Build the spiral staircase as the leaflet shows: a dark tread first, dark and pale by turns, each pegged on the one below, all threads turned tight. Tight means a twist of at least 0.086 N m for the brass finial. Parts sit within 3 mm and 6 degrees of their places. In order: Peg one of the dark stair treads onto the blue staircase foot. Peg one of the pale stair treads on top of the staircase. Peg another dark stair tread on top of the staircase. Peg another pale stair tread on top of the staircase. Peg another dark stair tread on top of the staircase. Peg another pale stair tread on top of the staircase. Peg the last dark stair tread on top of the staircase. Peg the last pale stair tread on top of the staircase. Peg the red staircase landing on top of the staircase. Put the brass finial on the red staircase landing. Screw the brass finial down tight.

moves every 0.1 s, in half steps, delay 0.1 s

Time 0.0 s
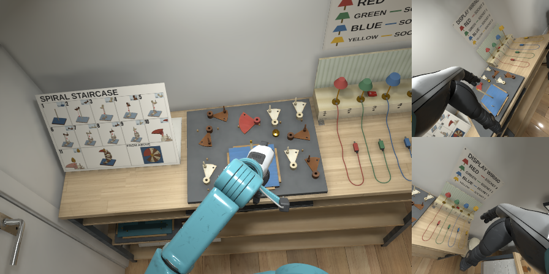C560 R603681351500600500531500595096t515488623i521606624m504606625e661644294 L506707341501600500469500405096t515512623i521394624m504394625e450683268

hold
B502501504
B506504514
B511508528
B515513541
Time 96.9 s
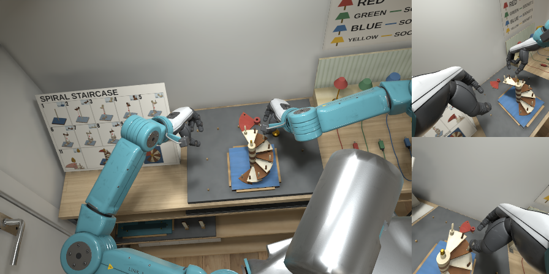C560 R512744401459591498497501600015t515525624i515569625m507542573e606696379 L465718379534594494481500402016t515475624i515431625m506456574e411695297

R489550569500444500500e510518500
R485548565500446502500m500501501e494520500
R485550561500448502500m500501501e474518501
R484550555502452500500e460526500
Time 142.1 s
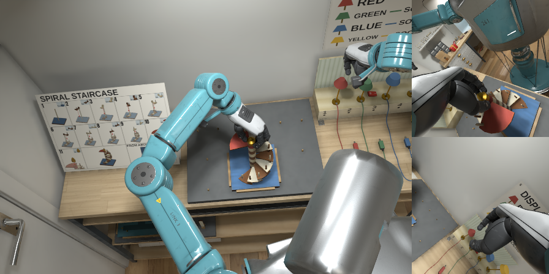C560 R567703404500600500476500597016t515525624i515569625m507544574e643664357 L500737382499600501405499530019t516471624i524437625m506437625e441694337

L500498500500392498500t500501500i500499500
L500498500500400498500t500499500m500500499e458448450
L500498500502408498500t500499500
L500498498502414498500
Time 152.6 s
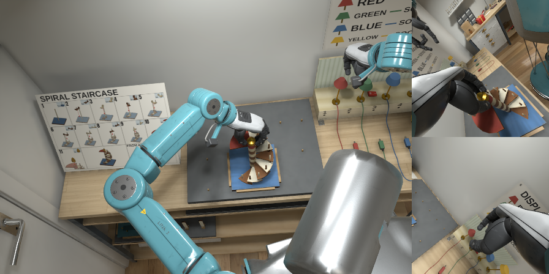C560 R567704404500600500476500597016t515525624i515569625m507544574e643664357 L500737382499600500404498471022t515471625i524435625m506434625e428687324

L502498500502416498500i500500501
L502498498500420498500i500500501e505448486
L502498500500420498500i500499500e516446497
L502498500500422500500
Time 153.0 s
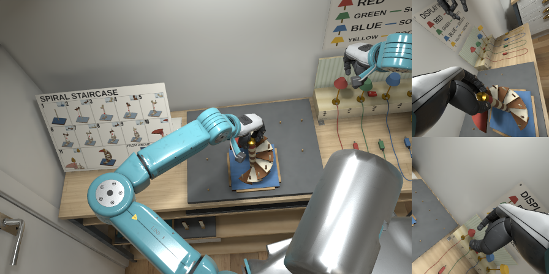C560 R567703404500600500476500597016t515525624i515569625m507544574e643664357 L500737382499600499440499420023t515472625i524435626m507434625e428675321

L500500500500420500500
L500500500500408500500e547472534
L500500502500394500500
L502498502502388500500e586470554
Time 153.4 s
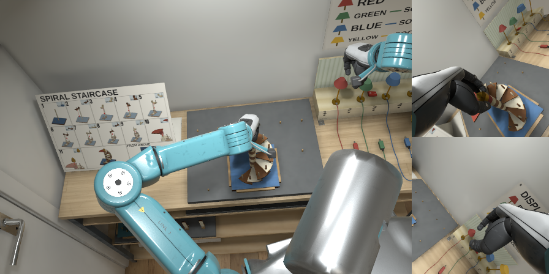C560 R567703404500600500476500597016t515525624i515569625m507544574e643664357 L500737382500600499490499401023t515472625i524434625m507434625e434671325

L502500502500386502500
L500500502500384502500e598490552
L500502500500388502500
L500500498500424502500
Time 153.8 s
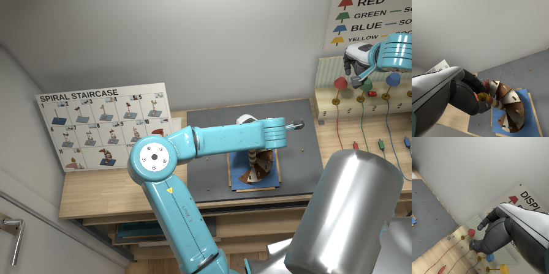C560 R567704404500600500476500597016t515525624i515569625m507544574e643664357 L500737382500600500574500433023t515472625i524434625m507434625e457667338

L502500498498468500500t500500499
L500500498498492500500
hold
Lt500499500i500502500m500502500
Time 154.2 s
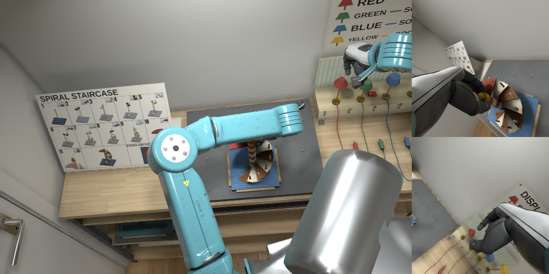C560 R567703404500600500476500597016t515525624i515569625m507544574e643664357 L500737382500600500588500453023t515472624i524434625m507434625e460668340

L500500500500502500500t500496500i500505500m500505500
L500500500500504500500m500505500
L500500500500510500500t500496500i500505500m500505500
L500500500500518500500t500499500i500501500m500501500
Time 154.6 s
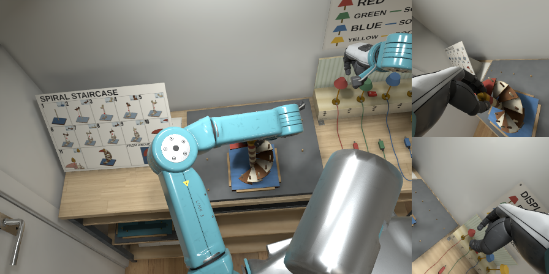C560 R567703404500600500476500597016t515525624i515569625m507544574e643664357 L500737382500600500587500451018t515470624i524437626m507437626e460668339

L502500500500550500500t501495499i499502499m500503499e465490481
L502502500500586498500t501491497i499504498m500504497
L502500498500606498500t501490497m500505497e414502456
L502500498500610500500
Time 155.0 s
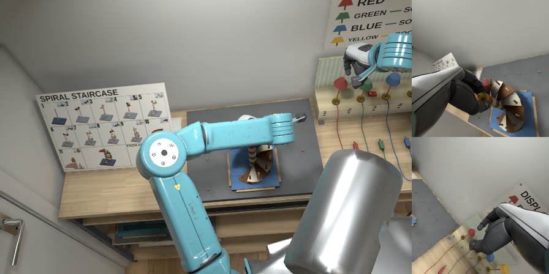C560 R567703404500600500476500597016t515525624i515569625m507544574e643664357 L500737382500600500556500417016t515469624i524438625m507438625e447667333

L502500498500612500500e414518446
L502500498498610498500t500492498
L500500498498600498500e442518454
L500502498500588498500
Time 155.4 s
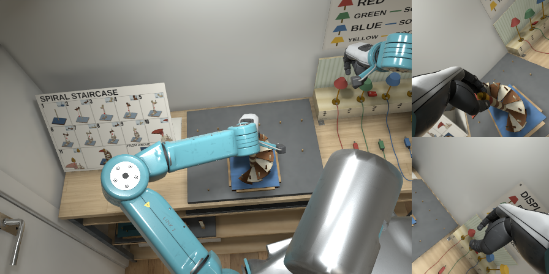C560 R567703404500600500476500597016t515525624i515569625m507544574e643664357 L500737382499600499479499402016t515469624i524438625m507437625e432671323

L502502498500582500500
L502500498500580500500
L500500500500578498500e484562507
L500502500500578498500e493580518
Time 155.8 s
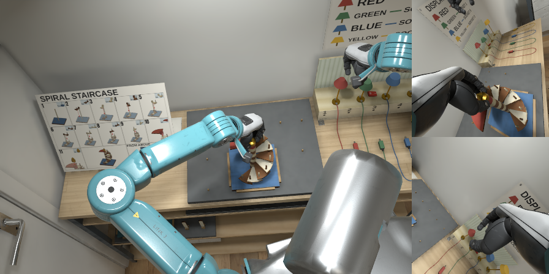C560 R567703404500600500476500597016t515525624i515569625m507544574e643664357 L500737382499600499427499432016t515469624i524438625m507437625e427680321

L498502498500586500500
L500502498500596500500
L502502500500604500500
L500502500500608500500
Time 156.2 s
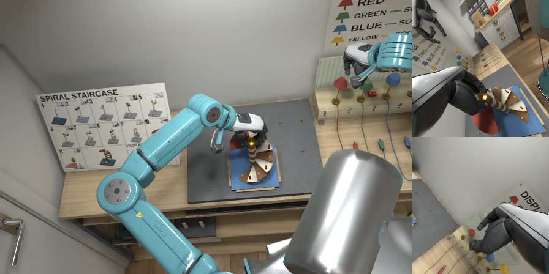C560 R567703404500600500476500597016t515525624i515569625m507544574e643664357 L500737382500600499400500491016t515469624i524439625m507437625e433692330

L500502498500612500500e583512563
L500502498500610502500
L500500498500576502500
hold
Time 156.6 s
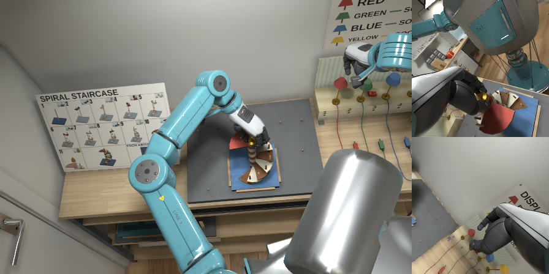C560 R567703404500600500476500597016t515525624i515569625m507544574e643664357 L500737382501600500423501563016t515469624i524439625m507438625e449694341

hold
hold
hold
L500502502t499492498i500503499m500503499
